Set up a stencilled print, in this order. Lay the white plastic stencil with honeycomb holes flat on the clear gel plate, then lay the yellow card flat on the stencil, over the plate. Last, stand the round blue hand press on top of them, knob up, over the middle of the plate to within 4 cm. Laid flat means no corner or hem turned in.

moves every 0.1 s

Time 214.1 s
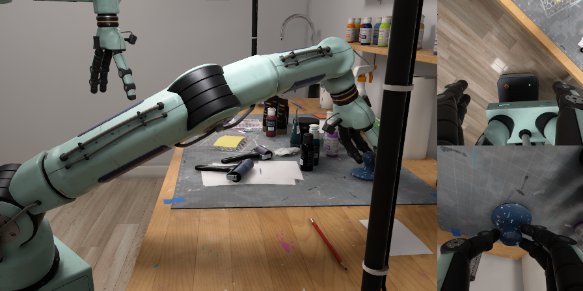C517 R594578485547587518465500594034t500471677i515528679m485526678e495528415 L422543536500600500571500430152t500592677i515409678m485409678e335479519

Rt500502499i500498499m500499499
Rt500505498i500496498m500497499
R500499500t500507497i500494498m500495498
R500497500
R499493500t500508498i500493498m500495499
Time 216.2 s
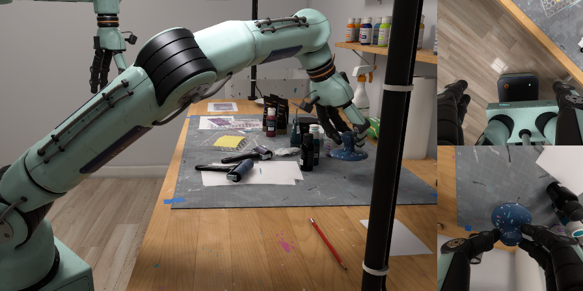C517 R576563479547586521459501591033t500472676i515528678m485526678e483513400 L422543536500600500571500430152t500592677i515409678m485409678e335479519

R448497485500495501500
R449497486500494501500
R449498490500494502500e464475476
R448498498500494502500e465477483
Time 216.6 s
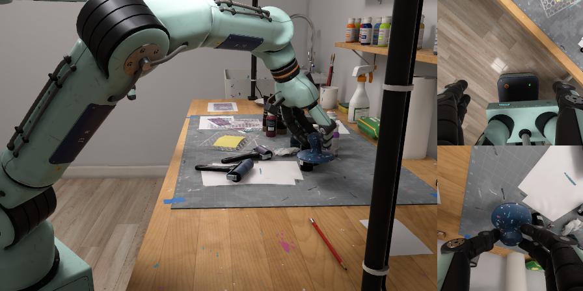C517 R554562473545586524452501588033t500472676i515528678m485526678e467500387 L422543536500600500571500430152t500592677i515409678m485409678e335479519

R448498508500493501500e468479492
R451498521500491501500
R459499532500491501500e495496505
R469500541500491501500e513506509
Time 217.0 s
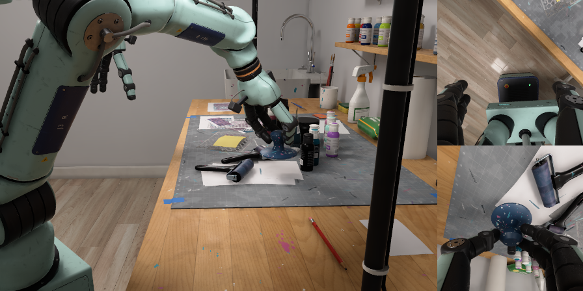C517 R534562481542586529442501582033t500472676i515528678m485526678e457493386 L422543536500600500572500430152t500592677i515409678m485409678e335479519

R476501545500492501500e522510514
R482501544500493501500
R486501543500494501500
R487501545501494501500
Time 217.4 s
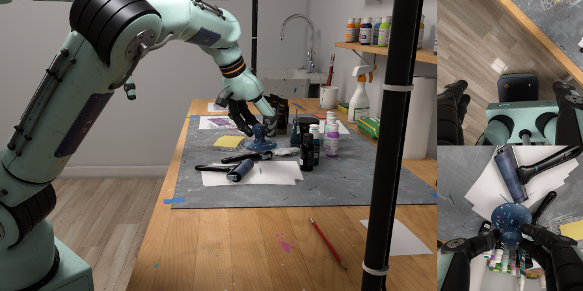C517 R525562500538587532434501575033t500472676i515528678m485526678e467498394 L422543536500600500571500430152t500592677i515409678m485409678e335479519

R486501548501493500500
R485500550501493500500e522515533
R484500552500493500500e521516537
R484502553500493500500e517515541
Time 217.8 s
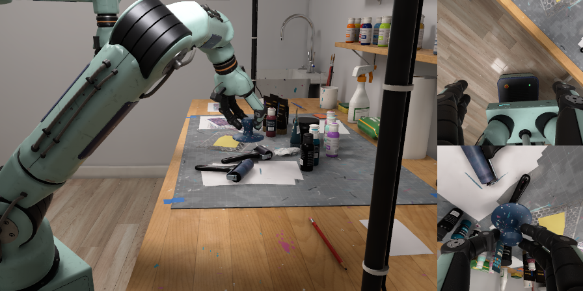C517 R519563521534587536427500568033t500472676i515528678m485526678e476504409 L422543536500600500572500430152t500592677i515409678m485409678e335479519

R484501553501493499500e513514542
R484502552501493499500
R485505552501494500500
R486510548501495500500
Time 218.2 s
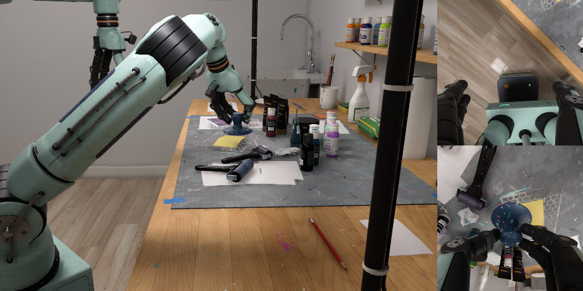C517 R512564544530587539421500561033t500472676i515528678m485526678e480510428 L422543536500600500571500430152t500592677i515409678m485409678e335479519

R487513543501496499500
R490516534501497499500e503515530
R492518525e504515521
R496519514
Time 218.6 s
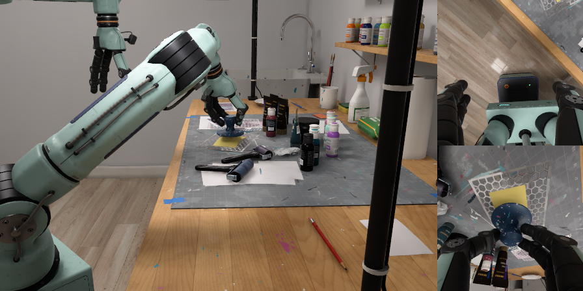C517 R507571559528587541418500557033t500472676i515528678m485526678e482516442 L422543537500600500572500430152t500592677i515409678m485409678e335479519

R498516506
R499510502
R500505500
hold
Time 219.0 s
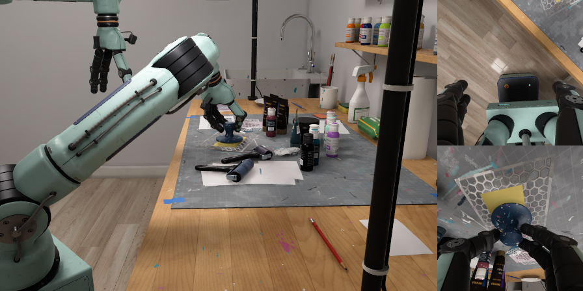C517 R507576561529587541418500557033t500472676i515528678m485526678e482518443 L422543536500600500571500430152t500592677i515409678m485409678e335480519

hold
Rt500505499i500495499m500496499
R500499500t500502500i500498500m500499500
Rt500499500i500501500m500501500
hold
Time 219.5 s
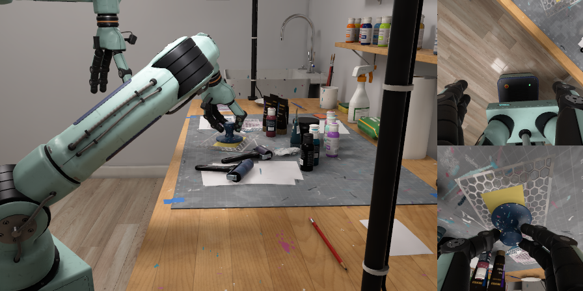C517 R507576561529586541418500557034t500471677i515529678m485526678e482518443 L422543536500600500571500430152t500592677i515409678m485409678e335480519

Rt500499500i500501500m500501500
Ri500501500m500501500
Rt500497500i500503500m500504500
R500498499t500493500i500507500m500508500
R497491495t500490500i500510500m500511500
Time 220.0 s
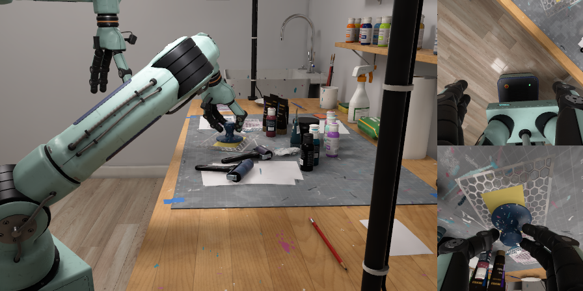C517 R507576560529586541418500557042t500467677i515533678m485530678e482518443 L422543536500600500571500430152t500592677i515409678m485409678e335480519

R494481491t500489500i500511500m500512500
R490472486t500488500i500511500m500512500
R488468482t500490500i500510500m500511500e492483483
R485469478i500506500m500507500
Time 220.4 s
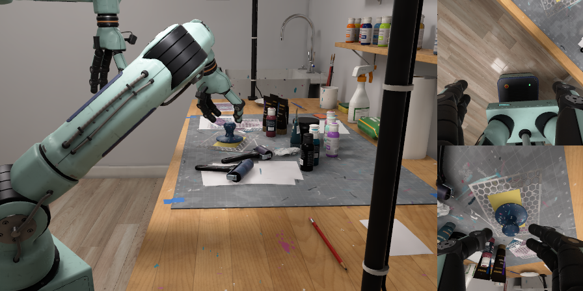C517 R504567556529586542418500557065t500455677i515544678m485543678e479512437 L422543536500600500571500430152t500592677i515409678m485409678e335479519

R484471477
R484475477
R485480478
R487484481
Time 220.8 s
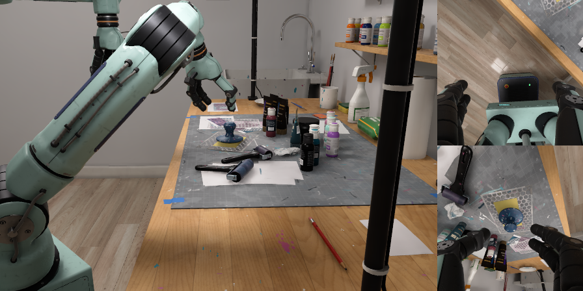C517 R496555545529586542418500557074t500451677i515548678m485547678e475504428 L422543536500600500571500430152t500592677i515409678m485409678e335479519

R489487484
R493493491
hold
hold
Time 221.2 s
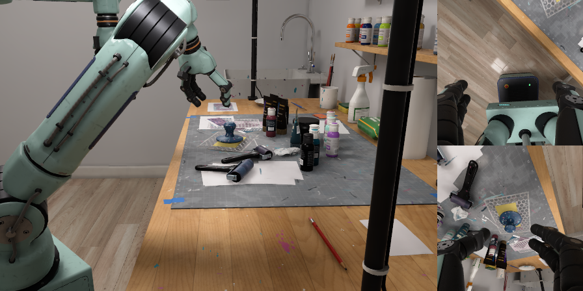C517 R494551541529586542418500557074t500451677i515548678m485547678e472501424 L422543536500600500572500430152t500592677i515409678m485409678e335479519

hold
hold
hold
hold
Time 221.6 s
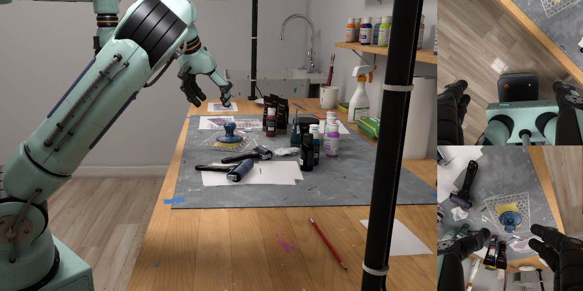C517 R494551541529586541418500557074t500451677i515548678m485547678e472501424 L422543536500600500571500430152t500592677i515409678m485409678e335479519

hold
hold
hold
hold
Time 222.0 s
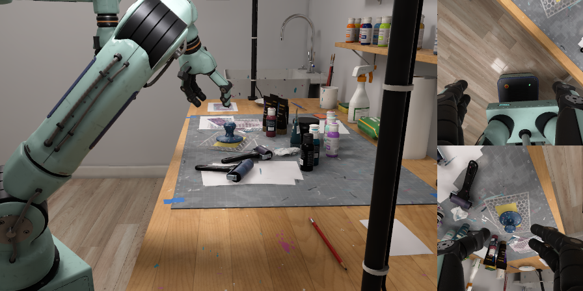C517 R494551541529586541418500557074t500451677i515548678m485547678e472501424 L422543536500600500571500430152t500592677i515409678m485409678e335479519

done
